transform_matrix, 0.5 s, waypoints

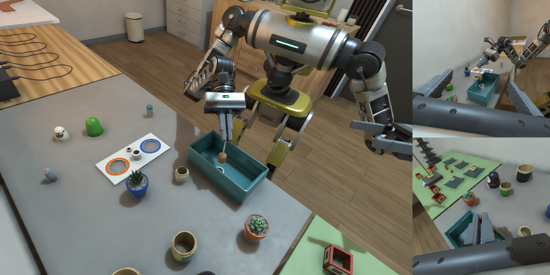R 450 8 182, 62 57 -54, 68 -74 0, 5. L 316 293 277, 37 -93 -7, -89 -33 -33, 110. Base. Camera 854 175 572, -64 -36 -68, -57 81 10
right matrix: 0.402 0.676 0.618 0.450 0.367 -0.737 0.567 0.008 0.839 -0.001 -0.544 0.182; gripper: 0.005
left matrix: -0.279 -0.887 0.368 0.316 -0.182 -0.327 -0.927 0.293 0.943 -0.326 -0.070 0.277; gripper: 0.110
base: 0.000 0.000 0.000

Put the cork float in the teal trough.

right matrix: 0.407 0.666 0.625 0.451 0.362 -0.746 0.559 0.008 0.839 -0.001 -0.545 0.145; gripper: 0.000
left matrix: -0.282 -0.886 0.368 0.316 -0.182 -0.327 -0.927 0.294 0.942 -0.328 -0.069 0.277
